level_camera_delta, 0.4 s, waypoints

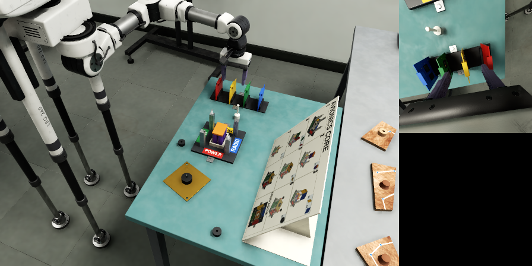R 132 777 1027, 0 100 0, -92 0 39, 72. Base. Camera 884, 0 73 69, 100 1 0

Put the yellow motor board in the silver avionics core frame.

R500503500500500500500 B500500500
